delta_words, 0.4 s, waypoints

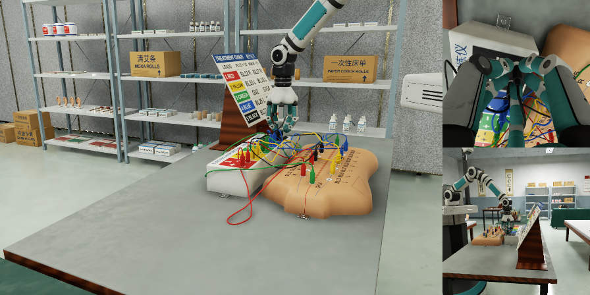R 210 281 1245, 0 100 0, 40 0 -92, 22, tips 0 -19 147, 18 -6 147, 11 15 147, -11 15 147, -18 -6 147. Base. Camera 395, 0 27 96, 100 1 0

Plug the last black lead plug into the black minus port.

R right 1 down 1 tipaway 0 close 22t500510500i490503500m495494500r505493500l509503500 B500500500
